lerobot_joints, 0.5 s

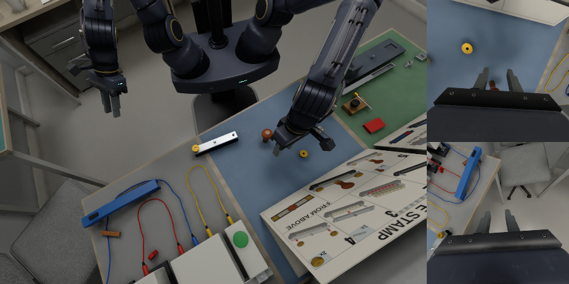R joints 19 -22 -5 135 -50 28 49, 317 -407 166, 50 -33 -80, -65 -75 -10, 32. L joints 9 43 32 89 -41 57 -120, 534 97 76, 12 -16 -98, 36 -91 19, 40. Torso joints 440. Camera 734 -87 705, -40 -3 -92, 18 98 -12
{"right_j1.pos": 18.7, "right_j2.pos": -21.9, "right_j3.pos": -5.3, "right_j4.pos": 135.2, "right_j5.pos": -49.8, "right_j6.pos": 28.0, "right_j7.pos": 49.4, "right_grip.pos": 29, "left_j1.pos": 8.7, "left_j2.pos": 42.5, "left_j3.pos": 32.2, "left_j4.pos": 89.0, "left_j5.pos": -41.0, "left_j6.pos": 56.8, "left_j7.pos": -119.7, "left_grip.pos": 37, "t1.pos": 439.8}

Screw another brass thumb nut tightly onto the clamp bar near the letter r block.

{"right_j1.pos": 18.7, "right_j2.pos": -21.9, "right_j3.pos": -5.3, "right_j4.pos": 135.2, "right_j5.pos": -49.8, "right_j6.pos": 28.0, "right_j7.pos": 49.4, "right_grip.pos": 29, "left_j1.pos": 8.3, "left_j2.pos": 44.2, "left_j3.pos": 23.4, "left_j4.pos": 81.6, "left_j5.pos": -39.7, "left_j6.pos": 66.1, "left_j7.pos": -106.6, "left_grip.pos": 37, "t1.pos": 439.9}
